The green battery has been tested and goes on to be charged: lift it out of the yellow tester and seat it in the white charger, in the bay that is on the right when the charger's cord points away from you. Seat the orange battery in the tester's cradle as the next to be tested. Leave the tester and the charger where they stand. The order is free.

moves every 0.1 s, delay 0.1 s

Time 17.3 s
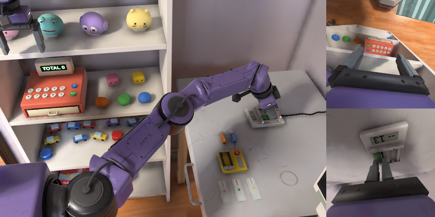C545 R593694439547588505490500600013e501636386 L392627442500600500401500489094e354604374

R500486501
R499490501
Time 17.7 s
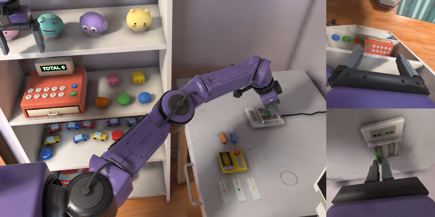C545 R593689440547588505490500599013e501634385 L392627442500600500401500489094e354604374

hold
hold
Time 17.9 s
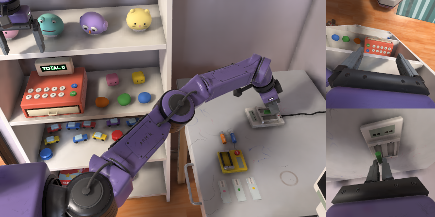C545 R593689440547588505490500599013e502634385 L392627442500600500401500489094e354604374

hold
R500505499500499500500
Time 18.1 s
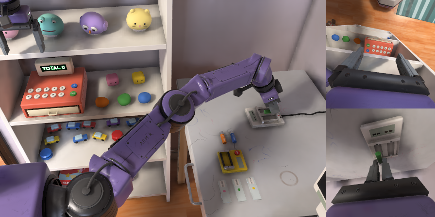C545 R593689440547588505490500599013e502634385 L392627442500600500401500489094e354604374

R500510499
R500515499
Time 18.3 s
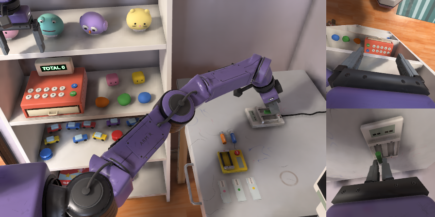C545 R593690439547588505489500599013e502635385 L392627442500600500401500489094e354604374

R500515500
R500512500
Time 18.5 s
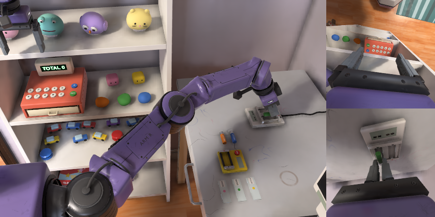C545 R593693439547588505489500599013e502636385 L392627442500600500401500489094e354604374

R499509500
R499505500
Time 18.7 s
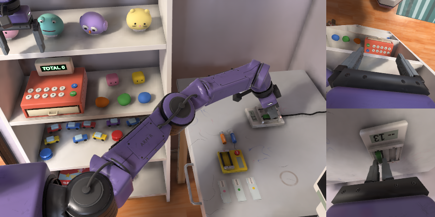C545 R594695439547588505489500599013e502637385 L392627442500600500401500489094e354604374

R499503500
hold
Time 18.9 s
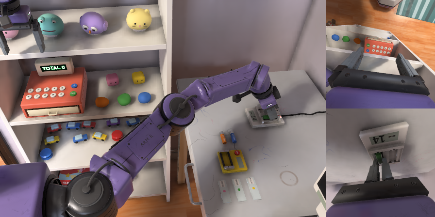C545 R593696440547588505489500599013e502637385 L392627442500600500401500489094e354604374

R500500499
hold
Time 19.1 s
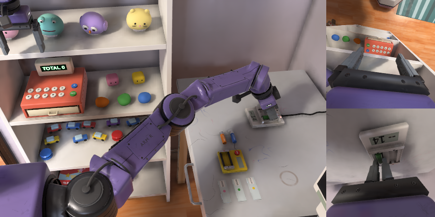C545 R593696440547588505489500599013e502638385 L392627442500600500401500489094e354604374

hold
hold
hold
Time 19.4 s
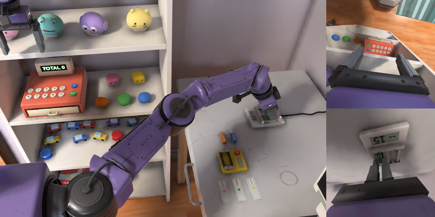C545 R593696439547588505489500599013e502637385 L392627442500600500401500489094e354604374

R500499500500500500510
R500499500500500500506
hold
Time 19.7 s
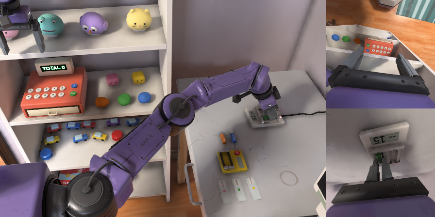C545 R593696439547588505489500599023e502638385 L392627442500600500401500489094e354604374

hold
hold
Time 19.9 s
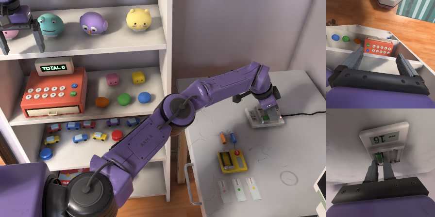C545 R594696439547588505489500599019e502638385 L392627442500600500401500489094e354604374

R499496500
R498490500
R493479498500496501500
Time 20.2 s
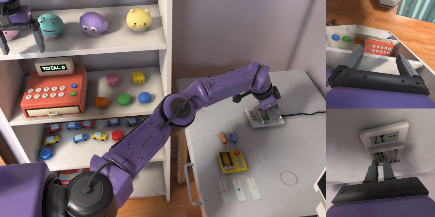C545 R593695439547588505489500599019e502637385 L392627442500600500401500489094e354604374

R487472495500491503500
R476474492498480506500e471458511
